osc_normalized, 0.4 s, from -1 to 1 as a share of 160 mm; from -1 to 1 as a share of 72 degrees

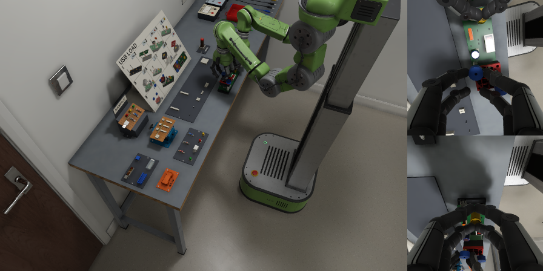R 389 -72 904, 2 35 -94, -100 3 -1, 0, tips 18 -7 146, 18 6 146, -18 6 145, -18 -7 145. L 424 48 933, 0 0 -100, -97 25 0, 20, tips 19 19 147, 18 -17 146, -18 -15 145, -18 16 145. Base. Camera 87 1127 1997, 22 -54 -81, -93 -37 -1

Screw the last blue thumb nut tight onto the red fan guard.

[0.000, 0.000, 0.000, 0.000, 0.000, 0.000, 1.00, 0.000, 0.000, 0.000, 0.000, 0.000, 0.000, 0.000, 0.000, 0.000, 0.000, 0.000, 0.000, 0.043, -0.024, -0.001, 0.000, 0.000, -0.363, 0.95, 0.000, -0.048, -0.022, 0.000, 0.059, -0.025, 0.000, 0.056, -0.025, 0.000, -0.055, -0.025, 0.000, 0.000, 0.000]
